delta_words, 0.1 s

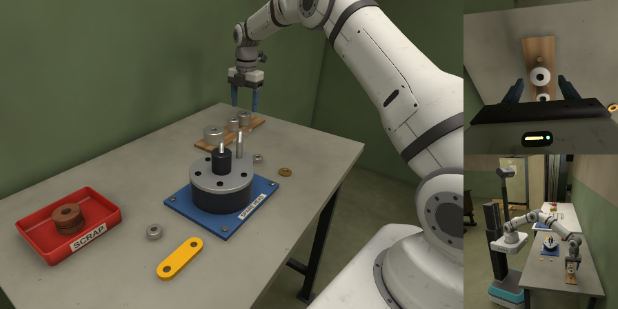R 49 350 908, 0 100 1, 80 0 -59, 72. Base. Camera 432, 1 52 86, 100 -2 0

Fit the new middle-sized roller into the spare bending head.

R down 15 away 2 close 8 B500500500
